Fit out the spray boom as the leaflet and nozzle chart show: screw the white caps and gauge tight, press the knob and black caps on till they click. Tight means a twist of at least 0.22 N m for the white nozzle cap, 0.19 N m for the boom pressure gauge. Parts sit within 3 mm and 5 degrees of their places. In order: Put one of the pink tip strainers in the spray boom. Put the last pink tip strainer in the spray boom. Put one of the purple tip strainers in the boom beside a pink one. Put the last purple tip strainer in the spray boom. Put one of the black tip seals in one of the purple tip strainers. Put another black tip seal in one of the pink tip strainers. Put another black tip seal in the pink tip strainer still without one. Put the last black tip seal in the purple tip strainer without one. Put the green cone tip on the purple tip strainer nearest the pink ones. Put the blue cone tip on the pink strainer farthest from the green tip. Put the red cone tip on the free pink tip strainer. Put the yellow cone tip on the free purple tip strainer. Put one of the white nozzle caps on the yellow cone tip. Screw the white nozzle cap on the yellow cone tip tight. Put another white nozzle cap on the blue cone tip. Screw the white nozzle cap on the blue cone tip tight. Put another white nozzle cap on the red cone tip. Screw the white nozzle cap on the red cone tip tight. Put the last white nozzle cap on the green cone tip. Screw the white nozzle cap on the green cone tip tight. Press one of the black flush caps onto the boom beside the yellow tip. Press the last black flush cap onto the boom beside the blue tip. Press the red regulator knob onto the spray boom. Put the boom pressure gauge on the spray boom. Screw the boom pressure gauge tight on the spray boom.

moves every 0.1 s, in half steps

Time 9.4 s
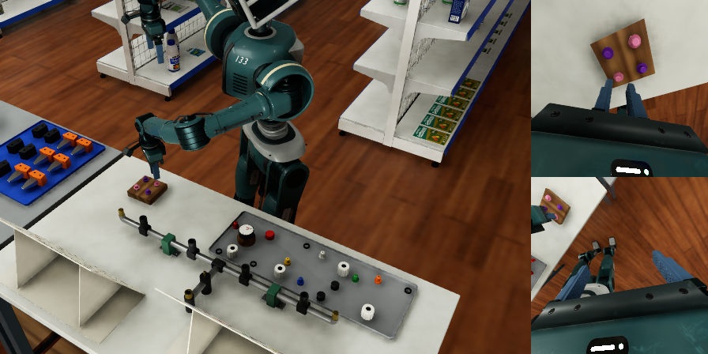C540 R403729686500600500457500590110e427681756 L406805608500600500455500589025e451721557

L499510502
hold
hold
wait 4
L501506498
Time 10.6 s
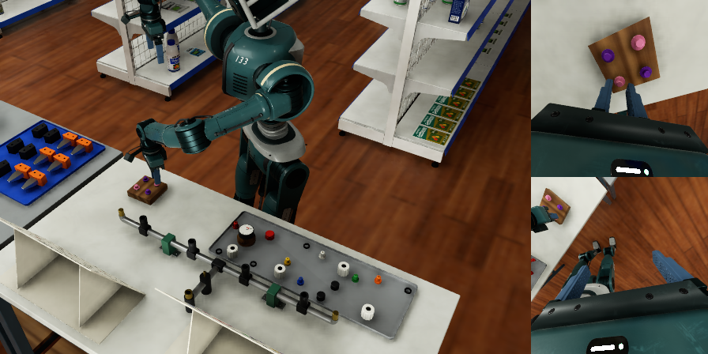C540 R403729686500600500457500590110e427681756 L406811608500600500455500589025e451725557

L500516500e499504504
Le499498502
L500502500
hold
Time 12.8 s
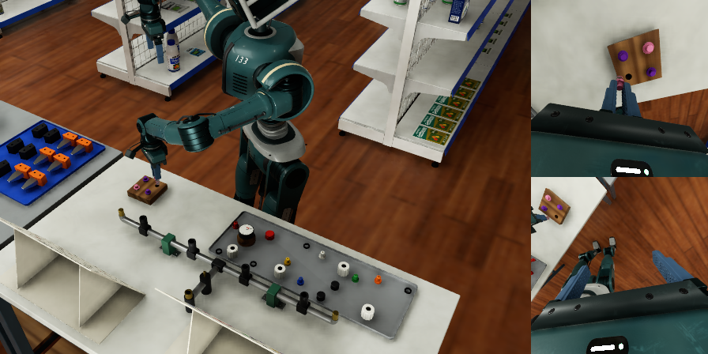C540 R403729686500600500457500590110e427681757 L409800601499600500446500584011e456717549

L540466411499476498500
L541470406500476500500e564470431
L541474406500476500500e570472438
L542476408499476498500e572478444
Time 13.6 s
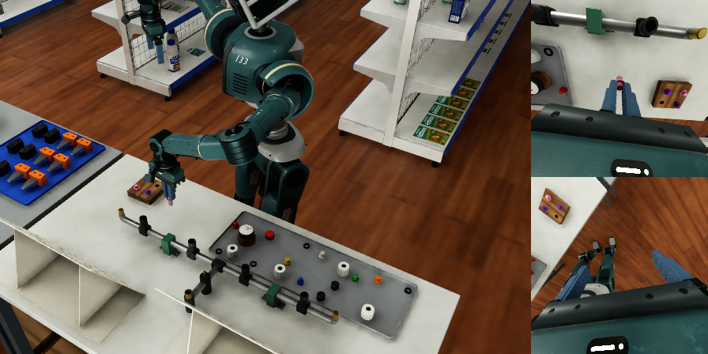C540 R403729686500600500457500590110e427681756 L427789564499600500421499561011e487707524

L543482404499476498500
L543486406500476500500
L543488404498476501500
L543490404498476499500
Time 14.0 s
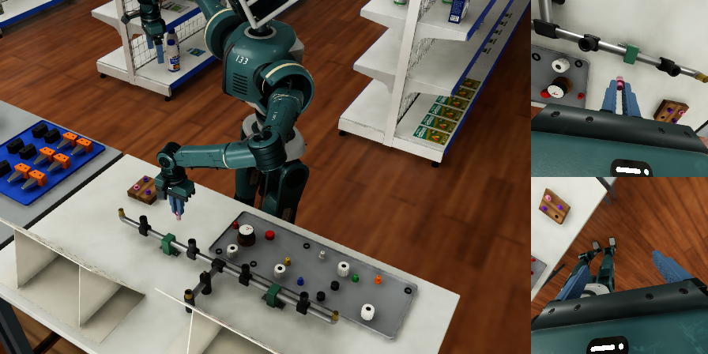C540 R403729686500600500457500590110e427681757 L438785541499600500411499545011e505707519

L541492406499476498500
L537496422500476500500e553496496
L527502439500476500500e537496498
L516506460498480499500
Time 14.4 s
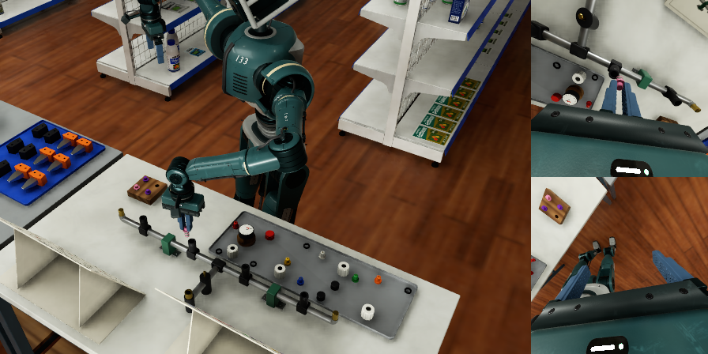C540 R403729686500600500457500590110e427681757 L446784524499600501404499528011e517707518

L509508479499486498500
L504506491
L501502498
L501500502498500501500
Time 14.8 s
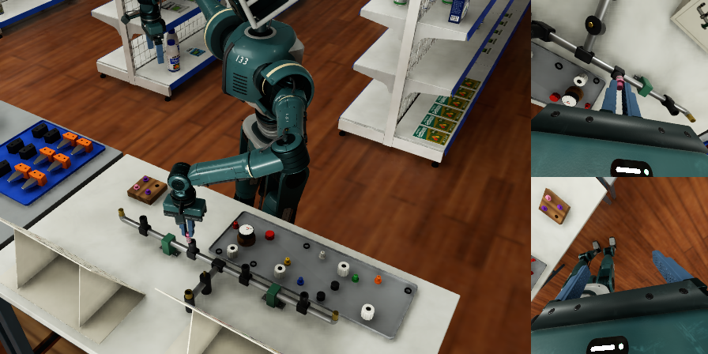C540 R403729686500600500457500590110e427681756 L447786521500600501402500522011e518708518

hold
hold
hold
hold
L503506510
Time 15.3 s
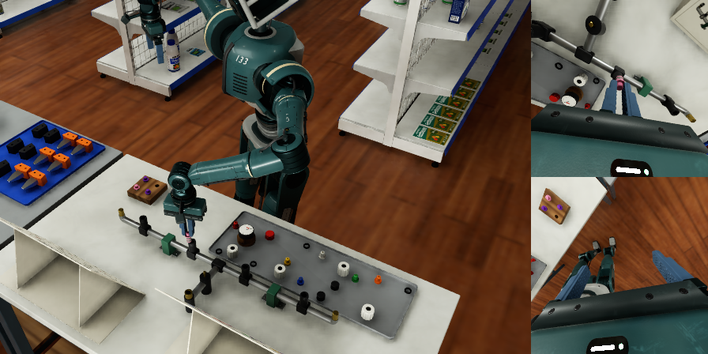C540 R403729686500600500457500590110e427681756 L447785521500600500402500522011e518708518

L505514519
L507524519
L504528515
L502530508
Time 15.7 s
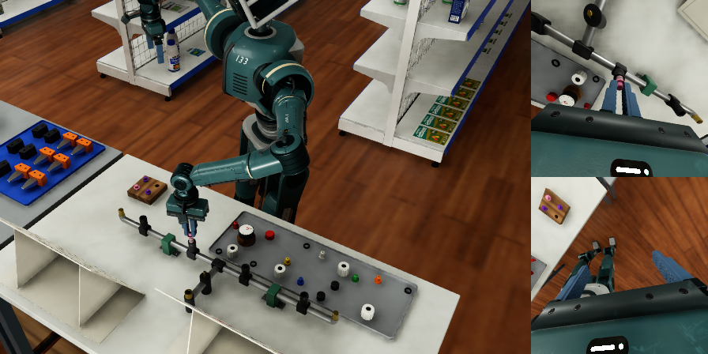C540 R403729686500600500457500590110e427681756 L448790525500600500402500522011e517709518

L501530502
L500528500
L500522500
L500512500
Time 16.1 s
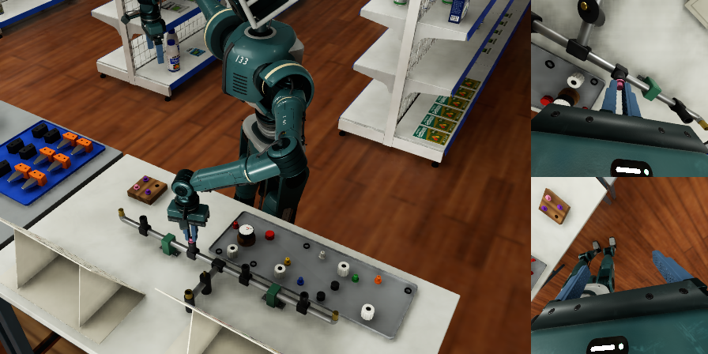C540 R403729686500600500457500590110e427681756 L448796525500600500402500522011e516711518

L500504500
hold
hold
L500500500
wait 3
L500500500500500500514
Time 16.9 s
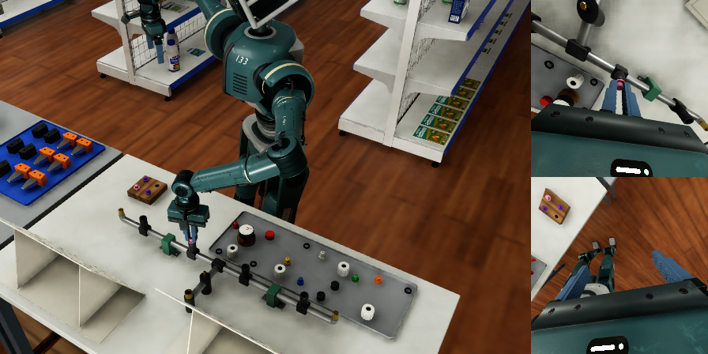C540 R403729686500600500457500590110e427681756 L448796525500600500402500522011e516711518

hold
hold
hold
L500496500
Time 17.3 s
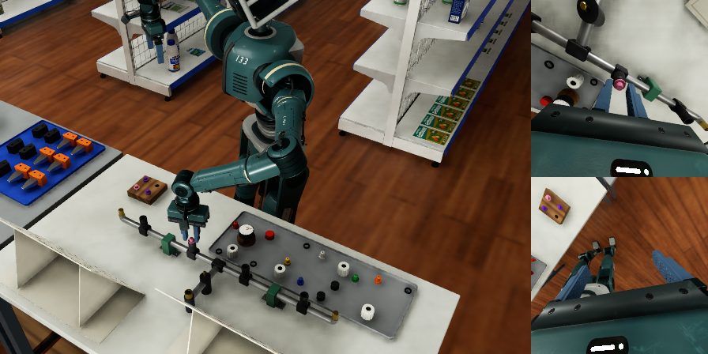C540 R403729686500600500457500590110e427681756 L448796525500600500402500522025e516711518

L500486500
L497476505
L490472515
L475474531
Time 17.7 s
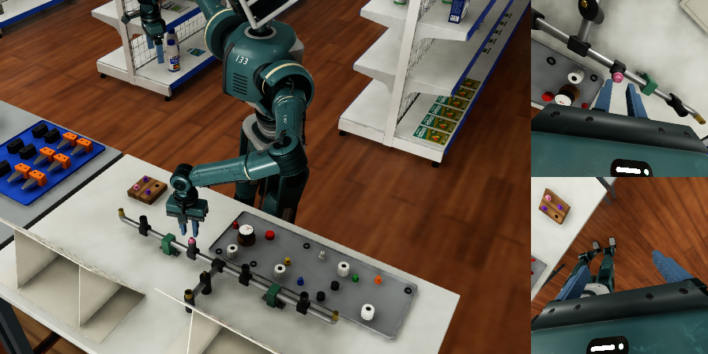C540 R403729686500600500457500590110e427681756 L446791527500600500402500522025e516710518

L459484554
L445494573502500499500
L441502582e419494513
L439506582
